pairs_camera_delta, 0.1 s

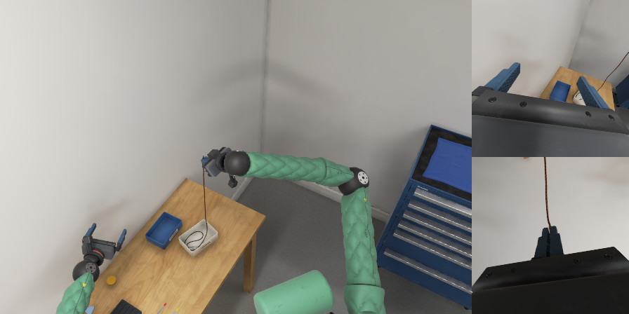R -113 13 1512, -56 -4 83, -65 63 -42, 3. L -491 282 1570, 13 -57 81, 98 18 -3, 110. Camera 1727, -1 -68 -73

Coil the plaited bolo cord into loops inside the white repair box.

R: position x=+1 y=+1 z=+1 rotation rx=+0.5 ry=-0.3 rz=-1.1 grip=-3 | L: position x=+0 y=+0 z=+0 rotation rx=+0.1 ry=+0.0 rz=+0.0
